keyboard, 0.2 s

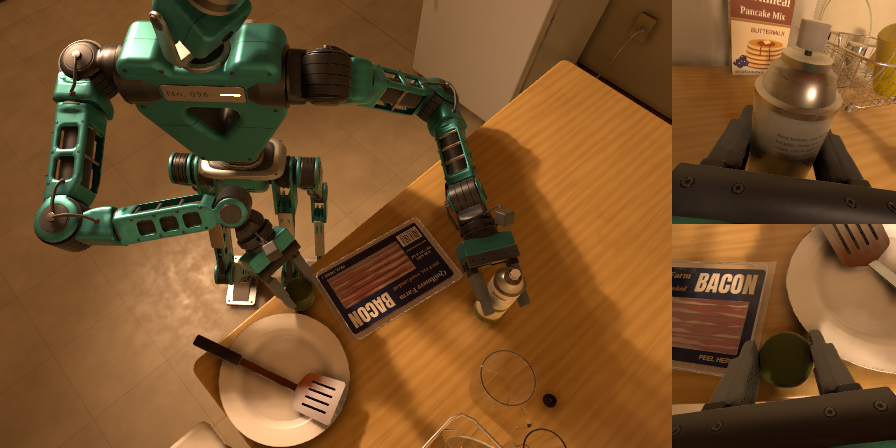R -79 896 346, 52 70 -48, -68 0 -74, 51. L 288 843 300, 24 18 -95, -97 0 -25, 56. Camera 1866, -1 88 48, 100 1 0

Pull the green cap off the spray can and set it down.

R> z12 L> z15
